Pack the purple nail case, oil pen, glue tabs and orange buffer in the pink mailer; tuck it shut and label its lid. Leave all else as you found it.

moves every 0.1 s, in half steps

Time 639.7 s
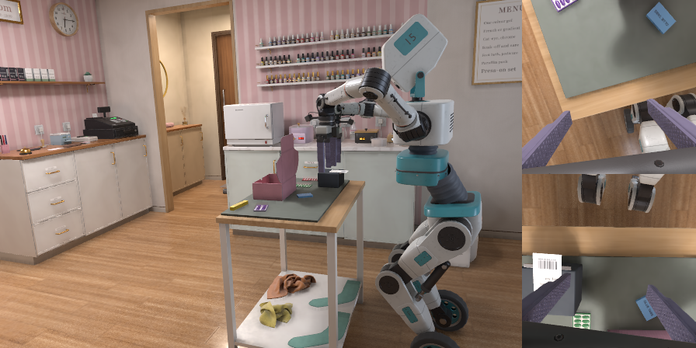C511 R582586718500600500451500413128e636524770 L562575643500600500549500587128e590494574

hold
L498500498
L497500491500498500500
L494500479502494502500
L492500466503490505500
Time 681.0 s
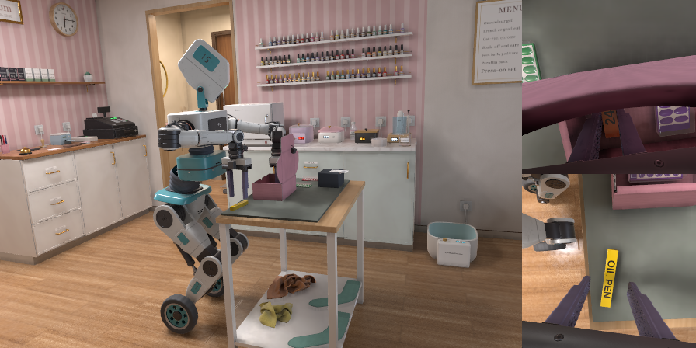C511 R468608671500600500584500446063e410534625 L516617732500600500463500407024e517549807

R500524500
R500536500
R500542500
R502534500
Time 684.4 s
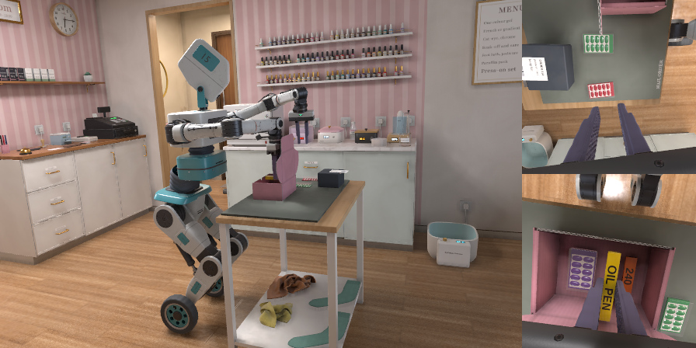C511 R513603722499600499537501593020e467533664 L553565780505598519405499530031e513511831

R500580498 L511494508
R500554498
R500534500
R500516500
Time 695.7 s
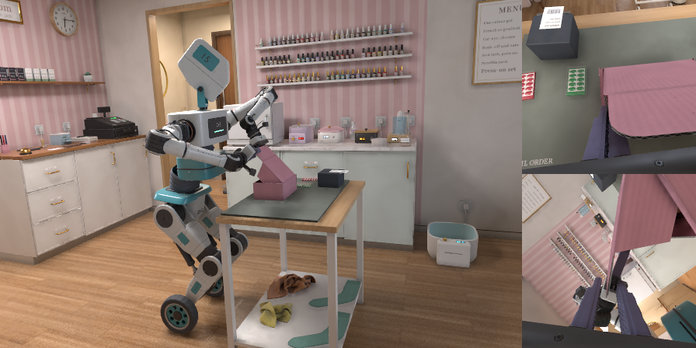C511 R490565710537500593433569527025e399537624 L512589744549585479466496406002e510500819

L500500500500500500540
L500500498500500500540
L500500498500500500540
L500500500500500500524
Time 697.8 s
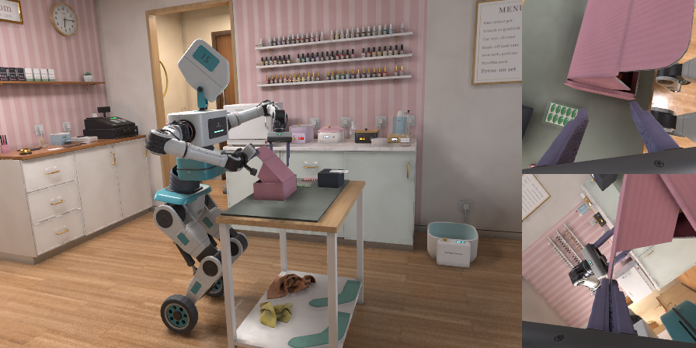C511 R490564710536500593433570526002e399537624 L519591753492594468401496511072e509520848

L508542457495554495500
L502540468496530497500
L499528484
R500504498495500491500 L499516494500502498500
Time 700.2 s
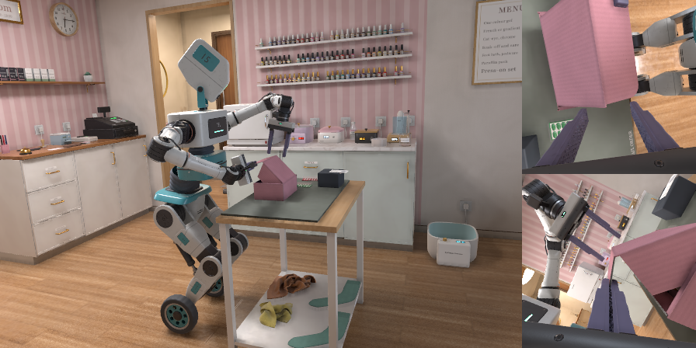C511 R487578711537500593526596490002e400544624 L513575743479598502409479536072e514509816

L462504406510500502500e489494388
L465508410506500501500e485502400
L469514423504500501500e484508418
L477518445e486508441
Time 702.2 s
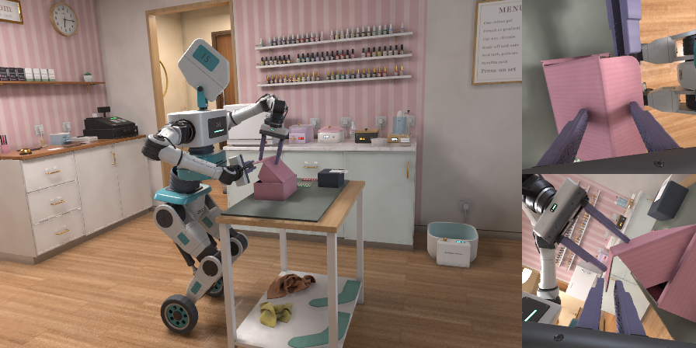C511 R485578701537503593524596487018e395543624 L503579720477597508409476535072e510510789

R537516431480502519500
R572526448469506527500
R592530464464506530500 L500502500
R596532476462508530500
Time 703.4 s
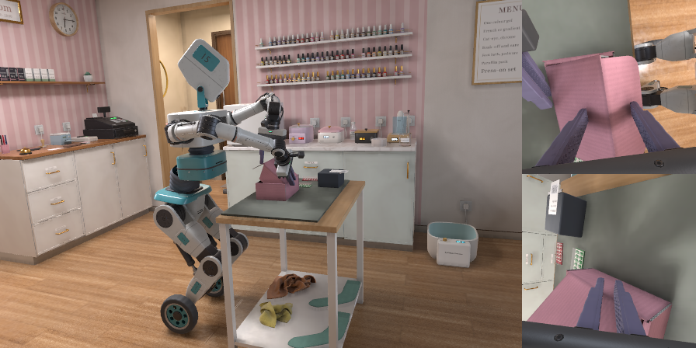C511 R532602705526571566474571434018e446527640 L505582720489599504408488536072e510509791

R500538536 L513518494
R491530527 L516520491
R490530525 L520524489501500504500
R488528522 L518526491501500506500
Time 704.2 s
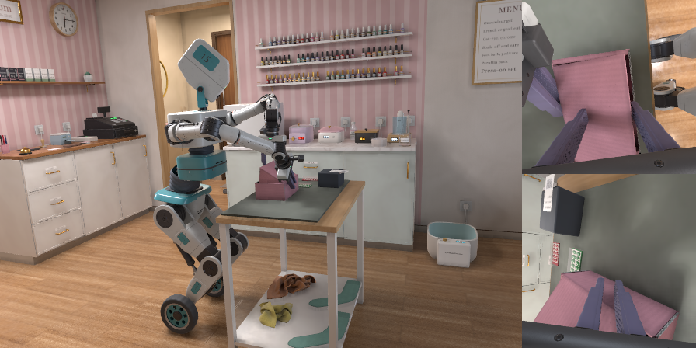C511 R532606709526571565474571434018e449529642 L508591718500600500407500537072e510510791

L491530503486500465500
L491526503487500469500
L496514501491500482500
L498506500
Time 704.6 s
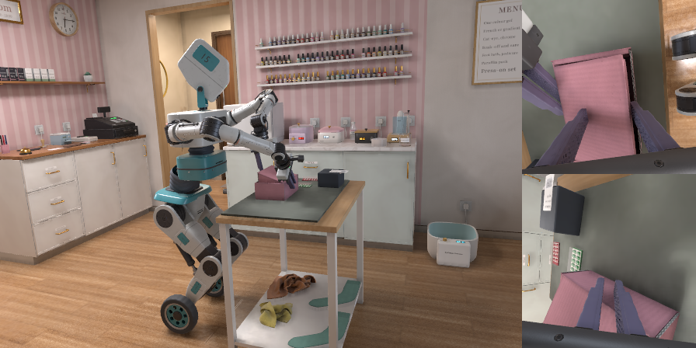C511 R531606709526571566474571434018e449529642 L506595719519598492409520536072e509504794

hold
hold
L502502500500500500532
hold
hold
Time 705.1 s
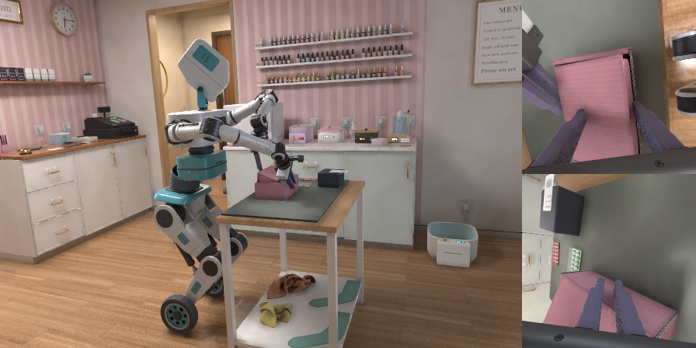C511 R531606709526571566474571434018e448529642 L506595719519598492409520536089e509504794

hold
hold
hold
L498498500
L485490503503500507500
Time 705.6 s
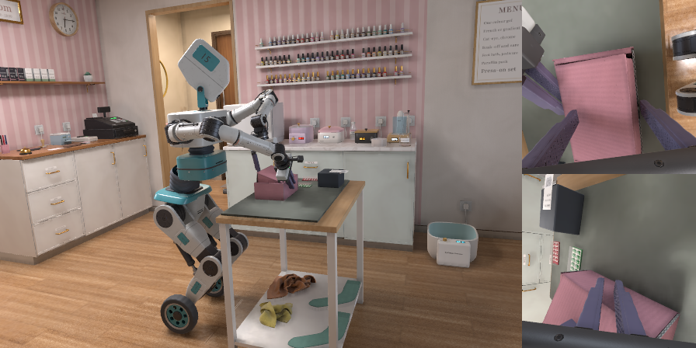C511 R531607709526571566474571434018e448529642 L506595719519598492409520536104e509504794

L470478511506500513500
L465482514507500518500e499496504
L467494512507500518500
R501492494 L476512510506500513500
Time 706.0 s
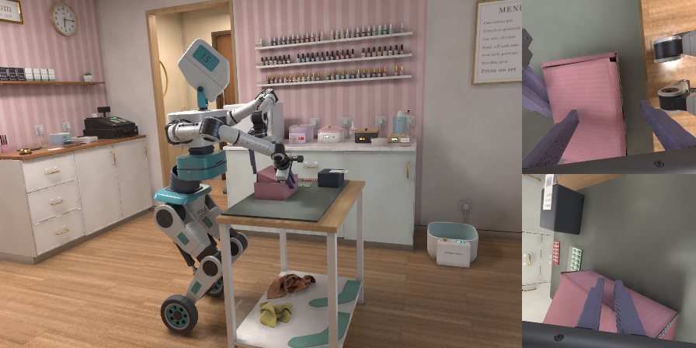C511 R531606709526570566474571434018e448529641 L499592722507600497407508537104e509504795

R503480484 L487526506505500509500
R506458467e487476494 L491534503
R506438452 L493538503
R526432448502506498500 L498534502
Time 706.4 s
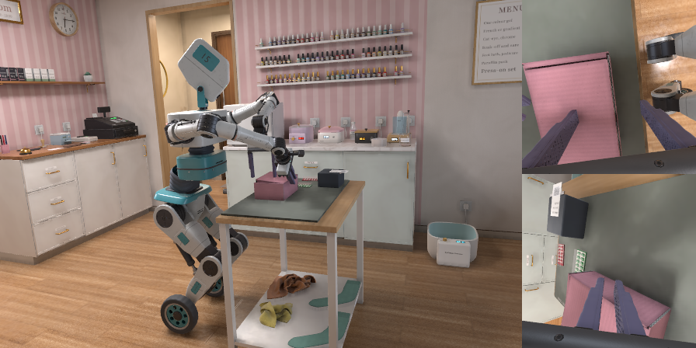C511 R532598702526570566474571434018e446525640 L497598722504600499407504537105e510508793

R550436450507514495500 L500524500
R574448460512524490500
R592462472517532487500 L500508502
R602470477519534485500 L500498502
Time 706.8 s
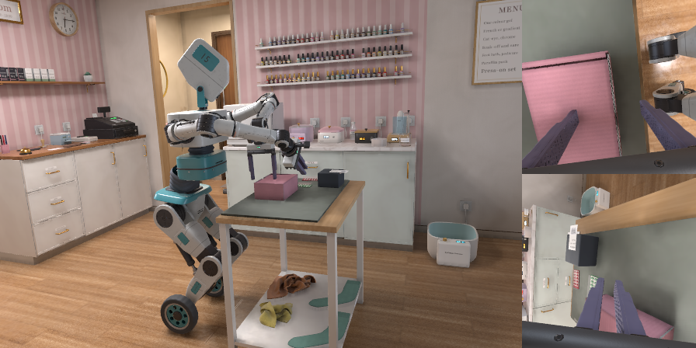C511 R547586693542563566469578446018e446526640 L497600722505600498407505537104e510509793

R604470476517536483500 L500484502
R604468476517536483500 L502454498
R604466476517536483500 L505426495500502502500e488468510
R602470475517536485500 L512416490500508500500e486466508
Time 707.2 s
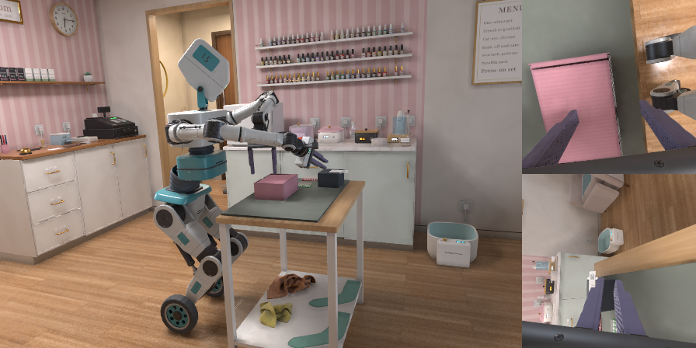C511 R570579688565547559467588466018e452532645 L498591722503600499407504537104e509505795

R596470474517536485500 L521414483500514500500e487474502
R577476477515530486500 L528414481502518502500e487478494
R553484485510520492500 L530416479502520500500
R528490493505512495500 L531418477500520500500
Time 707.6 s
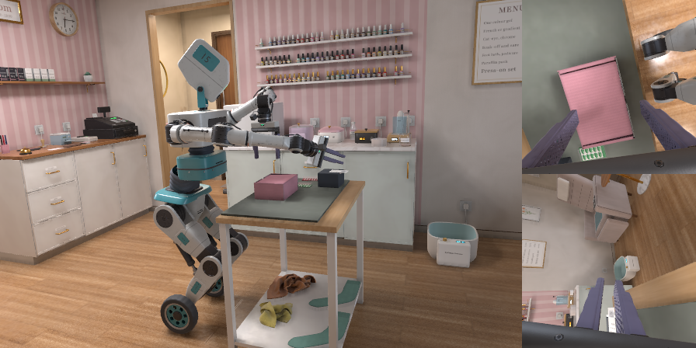C511 R587573683580535548470594482018e459537651 L503572718502600499413503549104e506500794

R509498497 L530422479500518500500
L524438482500514500500
R500500500 L514460488500510500500
L507480493500506498500
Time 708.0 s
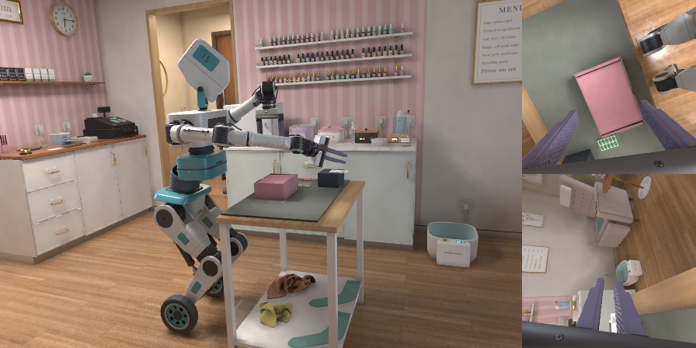C511 R588573683582534547470594484018e459538651 L508558714501600499419502559104e504498790

hold
hold
hold
B500500502
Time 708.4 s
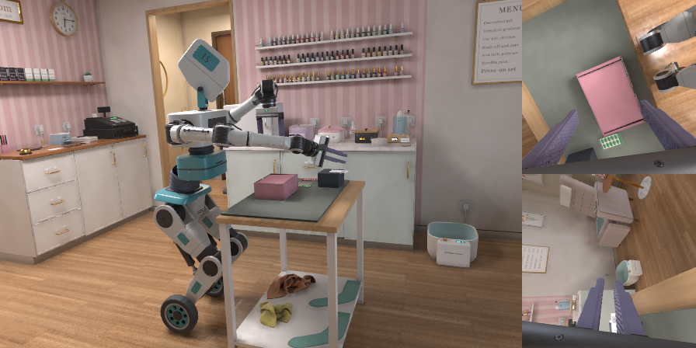C511 R588573683582534547470594483018e459538651 L508557714502600499420503560104e504498789

B498500513
B495500531
R501500506 L501498504e497494504 B492500547
Le497494504 B491500556
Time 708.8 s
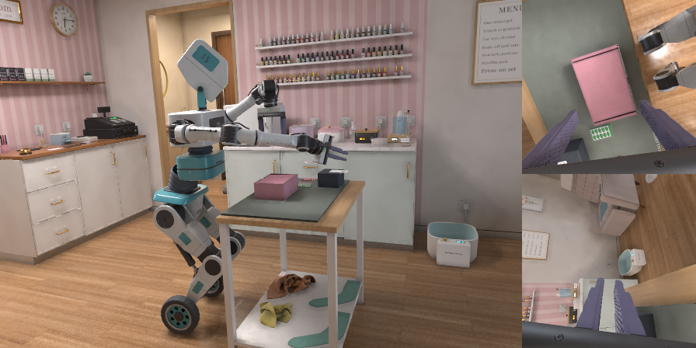C511 R593573704576534555472594480018e466538657 L511557726503600499414503551104e499497798

R502500502 L500500502 B491499558
B491499554
B493500543
B496500525
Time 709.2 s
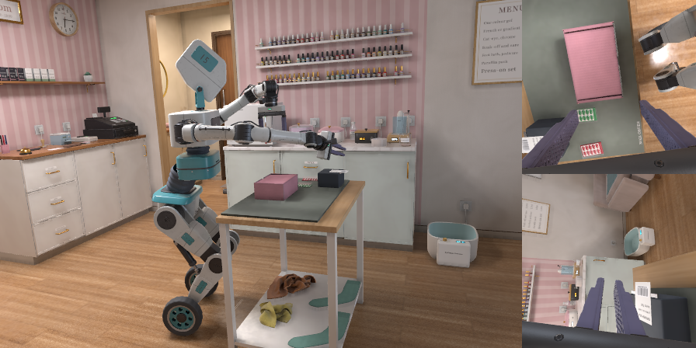C511 R597573734567534566476594476018e479538669 L512557743503600499407503537104e488497814

R501500496 L500500498
R499502492
hold
L500500500
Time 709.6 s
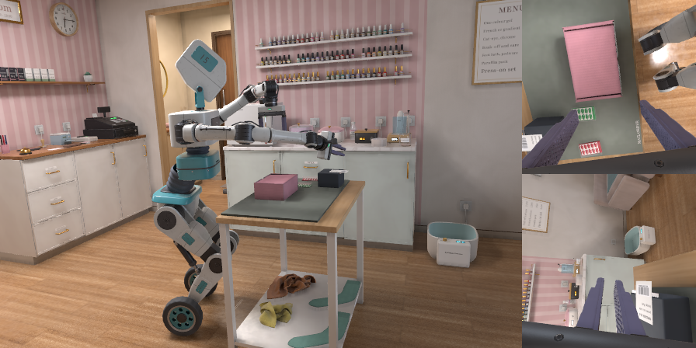C511 R597573733567534566476594476018e480538669 L512557743503600499407503537104e487497815

hold
hold
hold
R500506500e500506500 L500506500e500506500
R500518500e500518500 L500518500e500518500
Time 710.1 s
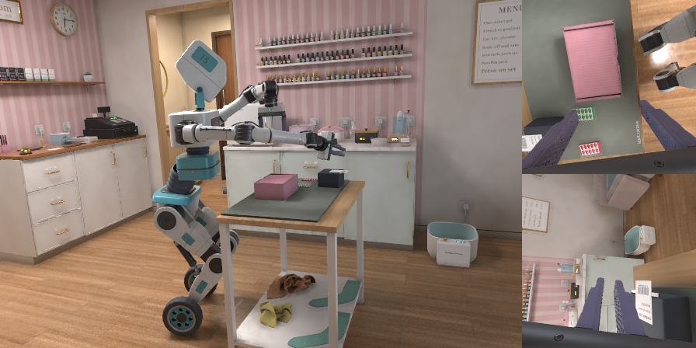C511 R597574733567534566476594476018e480538670 L512558743503600499407503537104e487498815

R500534500e500532500 L500534500e500532500
R500546500e500544500 L500546500e502542500
R500550500e500548500 L500550500e504546503
R500544500e500544500 L500544500e502542502
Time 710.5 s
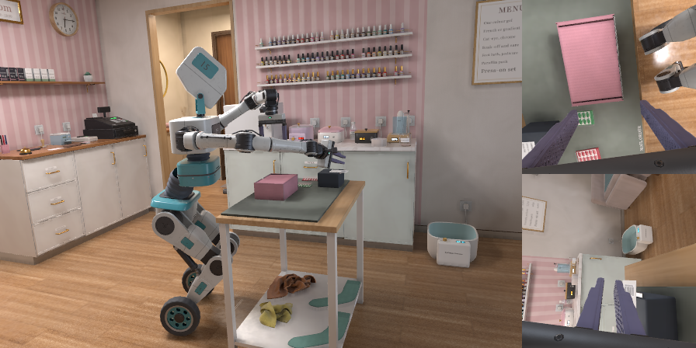C511 R596584734567534566475594476018e480547670 L512568743503600499407503537104e488506815

R500538500e500538500 L500538500e500538500
R500536500e500536500 L500536500e498536500
R500538500e500538500 L500538500e500538500
R500536500e500538500 L500536500e500538500
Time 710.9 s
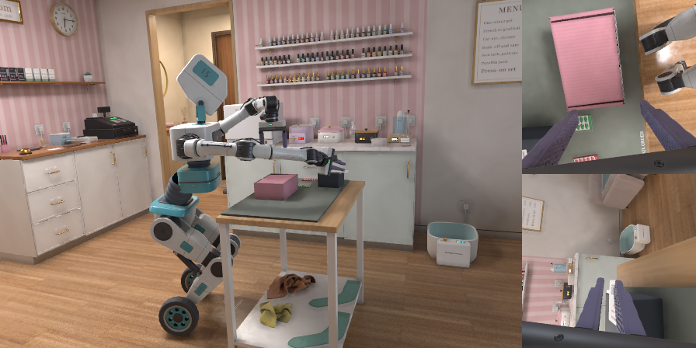C511 R596593734567534566476594476018e480556670 L512577743503600499407503537104e488515815

R500536500e500538500 L500536500e500538500
R500538498e500538500 L500538500e500538500
R500532500e500534500 L500532500e498536500
R500520500e500524500 L500520500e496528499
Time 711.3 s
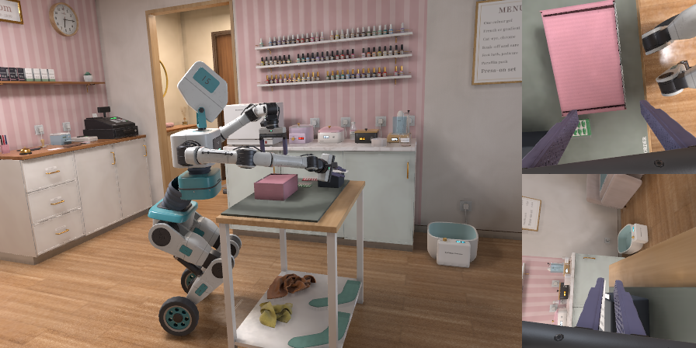C511 R597600734567534566475594476018e480564670 L512584743503600499407503537104e488523815

hold
hold
L500500500
hold
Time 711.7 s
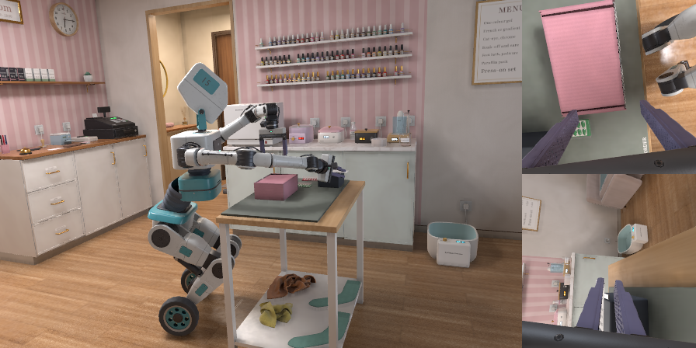C511 R597600733567534566476594476018e480565669 L512584743503600499407503537104e487525815

hold
R503500505500500500503 L500500500500500500460
R508500510 L500500500500500500460
R517502517 L500500500500500500460
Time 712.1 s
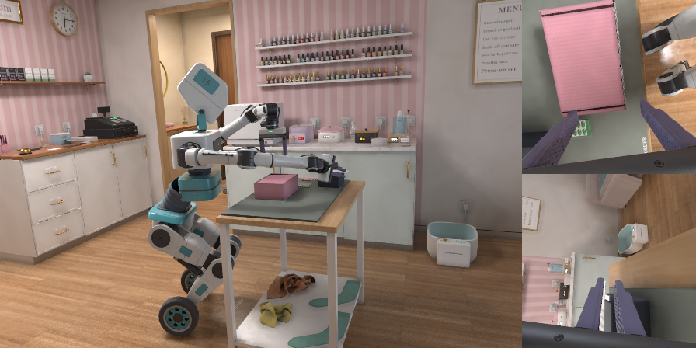C511 R598600735567534566476594476018e480565671 L512584743503600499407503537104e487525815

R522502522
R524502525 L500502500500500500460
R524500523 L500500500500500500460
R519502518 L500500500500500500460
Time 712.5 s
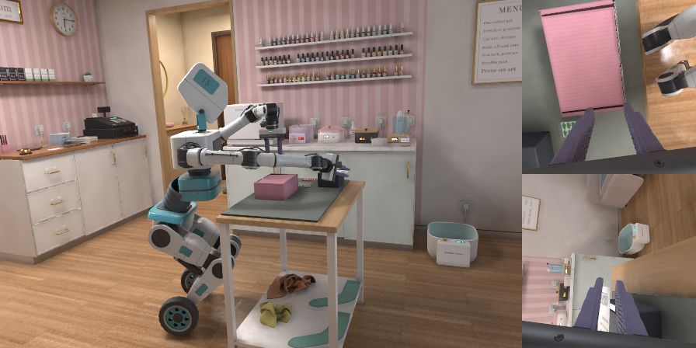C511 R603601740567534566476594476021e484568682 L512584743503600499407503537039e487525814

R512502512 L500500500500500500463
R505500505
hold
hold
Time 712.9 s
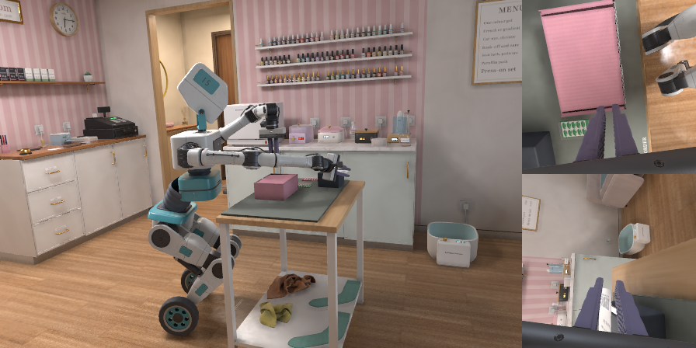C511 R604601741567534566475594476021e485568686 L512584743503600499407503537013e487525814

R500500500498500500479
hold
hold
hold
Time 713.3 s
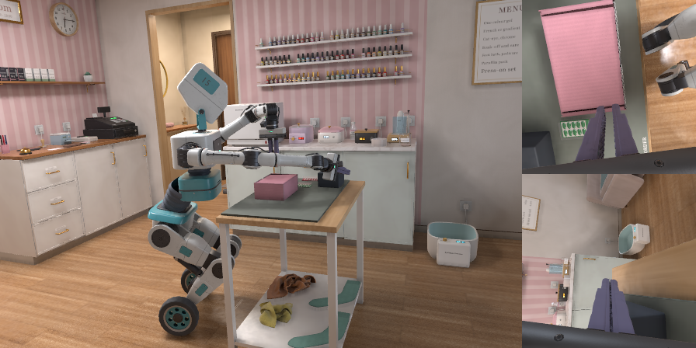C511 R604601741567534566476594476001e485568686 L512584743503600499407503537013e487525814

hold
hold
R500498500
R498490500
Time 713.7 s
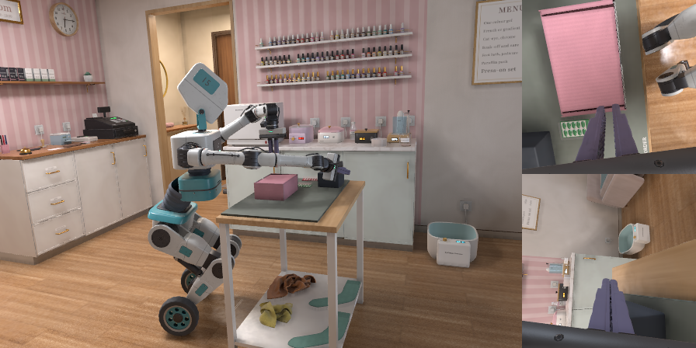C511 R604600741567534566476594476000e485568686 L512584743503600499407503537013e487525814

R498480500
R494464497
R491452494
R477446490
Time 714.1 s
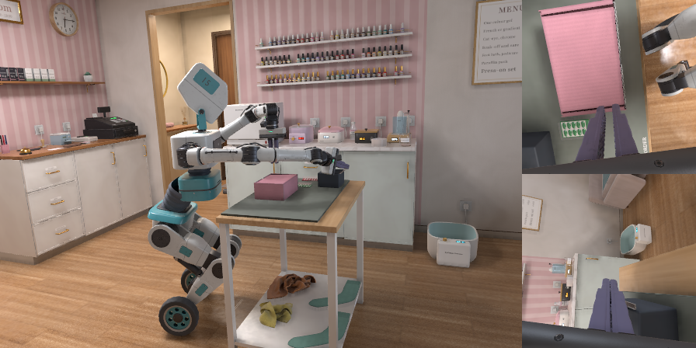C511 R602592741567535566476594475000e484563681 L512584743503600499407503537013e487525814

R458452484500498502500
R433472476497498504500
R414492470497498504500
R402502468497498504500
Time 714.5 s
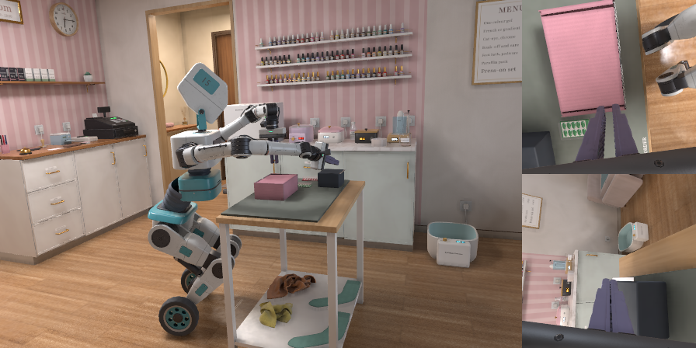C511 R586587735566537565474593474000e475552663 L512584743503600499407503537013e487525815

R398504468495496503500
R396502467495496505500
R396502467497496506500
R396502467495496505500
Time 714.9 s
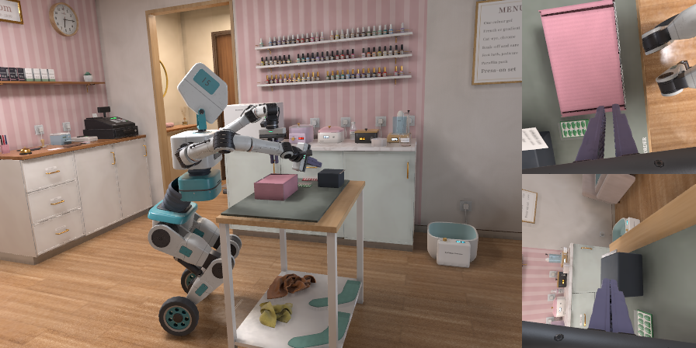C511 R563587727564540565472591471000e460543647 L512584743503600499407503537013e487525815

R396504467495496505500
R396502465495496505500 L497502491
R396504465495496505500 L496506477
R400504466495496505500 L494510456500502500500
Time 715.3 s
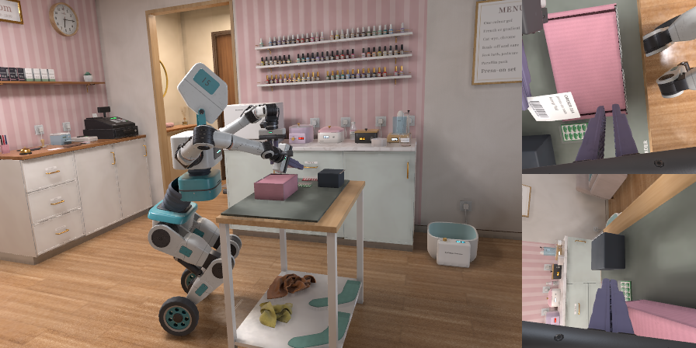C511 R540587719562544565470590468000e441536637 L511585739503600499407503537013e487525812

R406504469495496505500e417504467 L492512442
R421514474e427532465 L490520439500502500500
R443532480e448550470 L491530450
R466540486498498502500e471546481 L492532464
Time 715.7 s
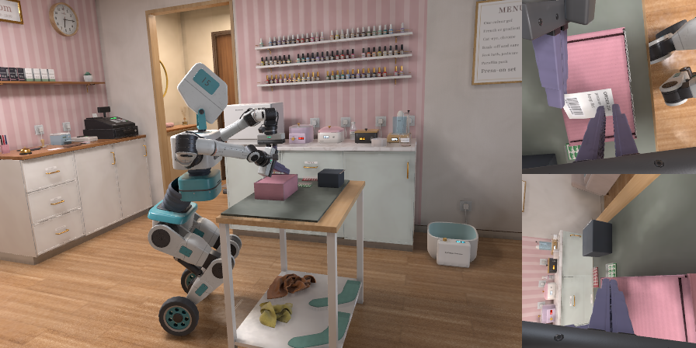C511 R525592714561546565469589466000e425542629 L509590727502600500408502538013e486529800

R481532493e486530489 L495522481498500500500
R491518496 L497512491
L500506498
R500502500
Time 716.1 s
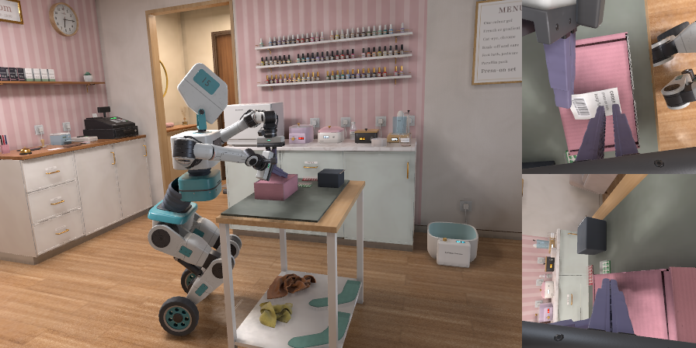C511 R523595713560547565469588466000e422546628 L508593725502600499408503538013e486530798

hold
hold
R500500500500500500513 L500520500
L500538500
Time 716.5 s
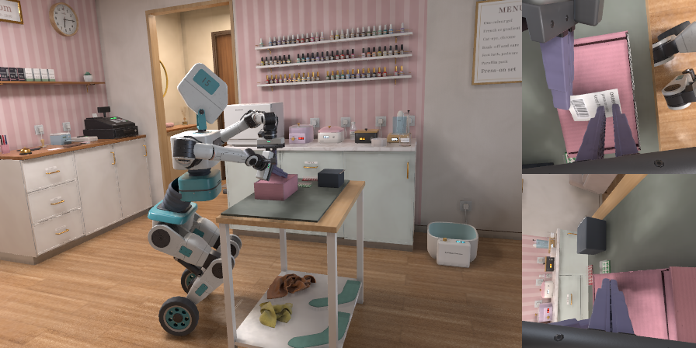C511 R523595713560547565469588465000e423546628 L508596726502600499408503538013e487531799

L502536500e506508501
L500522500
L500516500
R500502498 L502514500
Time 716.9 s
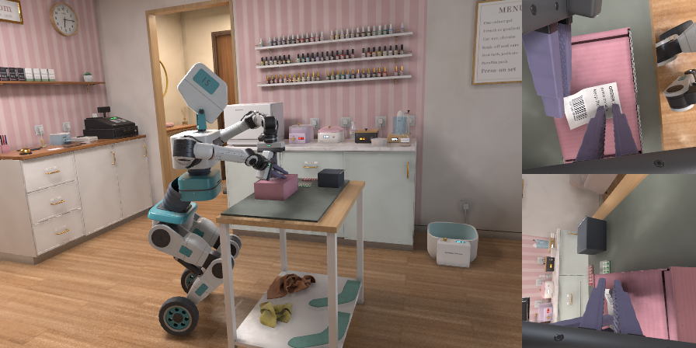C511 R523595713560547565469588465013e423546628 L509599725503600498408503538013e488532799

R504502489e495520495
R509500473500500502500e489532492
R515492448497500504500e483536491
R519482430495500505500e483532493
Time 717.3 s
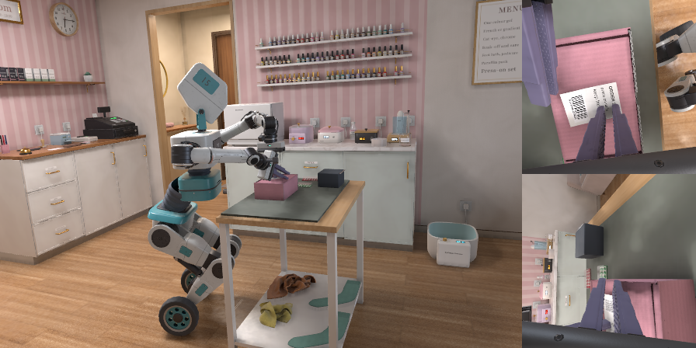C511 R525594705559549564467587464014e420552627 L509599725503600498408503538012e488532799

R520470422490500508500e492518497
R522464423488500512500e508500501 L500512500
R517470440490500510500 L503496494497500504500
R511482463493500507500 L509480485493500505500
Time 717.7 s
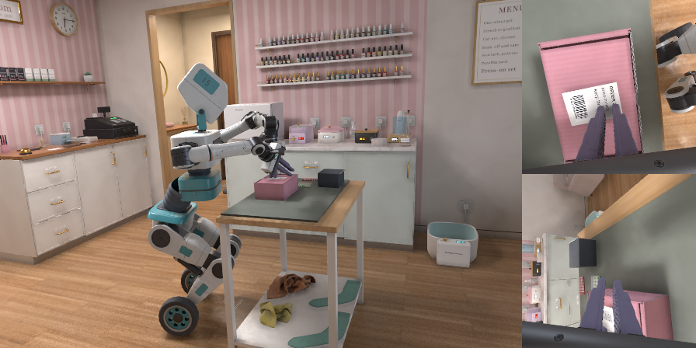C511 R529587690555558560461582458014e420553626 L509598725501600496408503538013e488533799

R505490483 L530476467489500504500
L545484453487500506500
L539506464
L521524485
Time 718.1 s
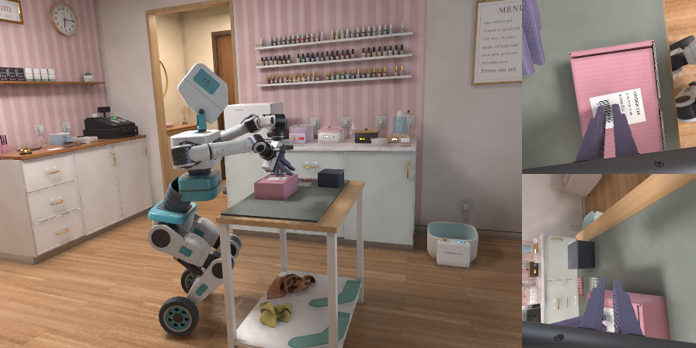C511 R529586689555559560460581457014e421552626 L517597717498599490407502538013e487537792

L507524497
L502518498
hold
L500510500
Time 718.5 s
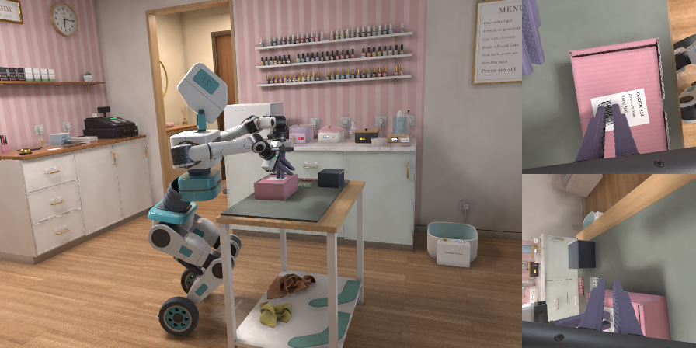C511 R529586689555559560461581457014e421552627 L517599717499599489407503538013e487539792

L500494500
L500478500e492486497
L500476500e492484499
hold
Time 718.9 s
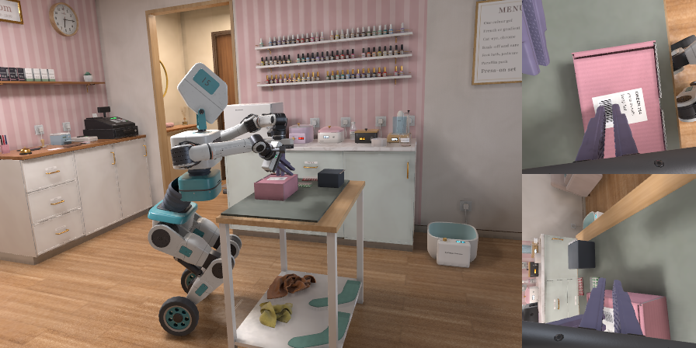C511 R529586689555559560460581457014e421552626 L517595717498599490407503538013e486537791

hold
hold
R499496496500500500540 L502490511500500500540
R497490491500500500540 L508480526500500500540
R493478484500500500540 L512462545500500500540
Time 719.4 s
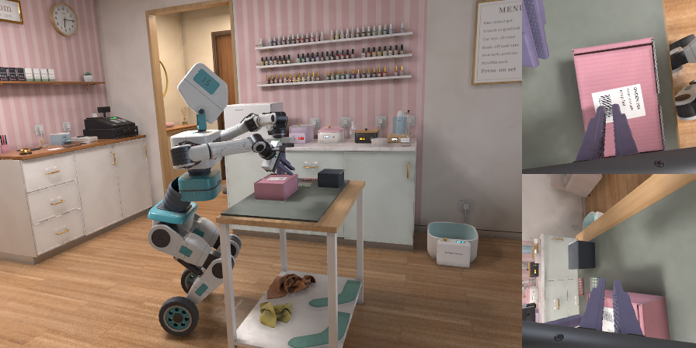C511 R529585688555559560460581457022e420552626 L518593720498599490407502538013e487535794

R490470476500500500540 L516448560500500500540
R488468474500500500537 L519444566500502500540
R490468474 L519446564500502500540e499472549
R493476481 L514458549500500500527e496476534
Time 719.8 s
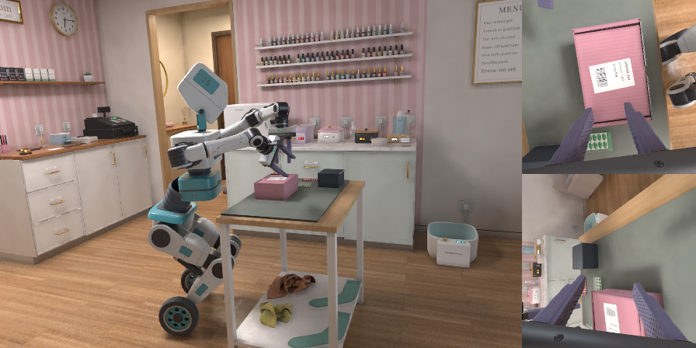C511 R527578683555558560461581457080e418553626 L522582733499599489408503538053e488529806

R494486489 L507474532e498486520
L503490515
hold
hold
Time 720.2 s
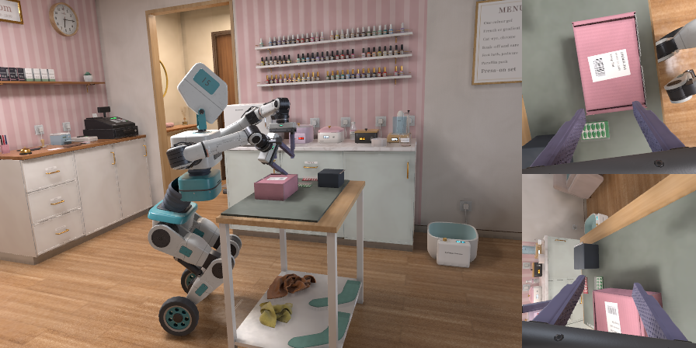C511 R526576681555559560460581457080e417553626 L523578738499599489408503538080e488528809

hold
R500500500
hold
hold
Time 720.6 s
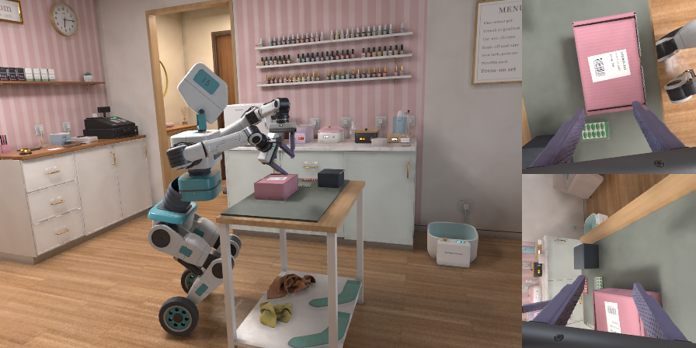C511 R526576681555559560460581457080e417553626 L523578738499599489408503538080e488528809

hold
hold
hold
hold
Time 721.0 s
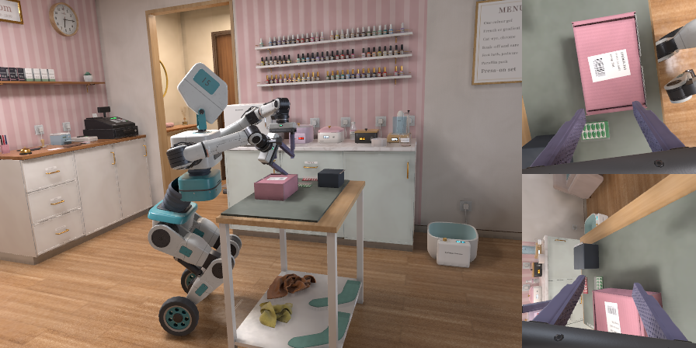C511 R526576681555559560460581457080e417553626 L523578738499599489408503538080e488528809

done
